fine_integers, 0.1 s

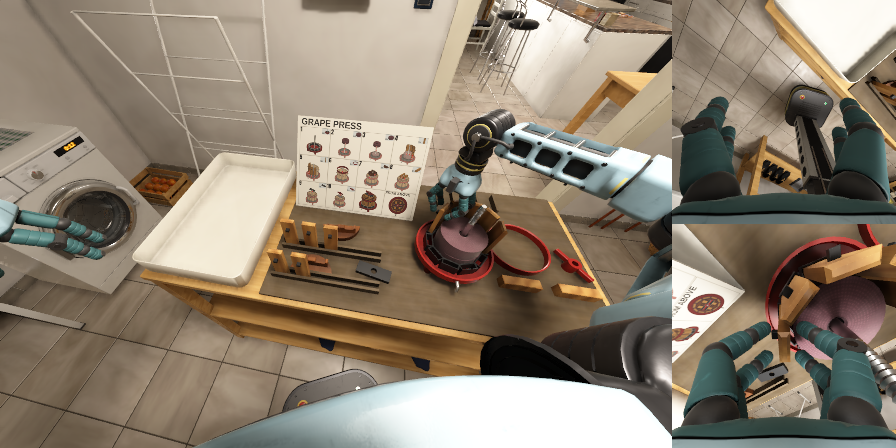R 449 -405 1011, -1 1 -100, -89 -46 1, 25, tips 19 -21 131, 19 21 131, -19 21 131, -19 -21 131. L 401 380 1151, 1 0 -100, 27 -96 0, 112, tips 19 66 131, 19 -66 131, -19 -66 131, -19 66 131. Base. Camera 126 -19 1462, 60 -15 -79, -25 -97 0
44865,-40544,101102,-26823,16313,289,2520,1861,-2082,13061,1857,2058,13094,-1857,2056,13083,-1857,-2071,13099,40115,37998,115118,31116,4241,77,11170,1856,6610,13104,1857,-6609,13104,-1857,-6609,13104,-1857,6613,13102,0,0,0

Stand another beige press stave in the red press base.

44922,-40179,102952,-26719,16490,303,2588,1861,-2125,13061,1857,2124,13093,-1857,2121,13081,-1857,-2132,13097,40119,37981,115121,31113,4242,74,11170,1856,6610,13104,1857,-6609,13104,-1857,-6609,13104,-1857,6613,13102,9,9,3
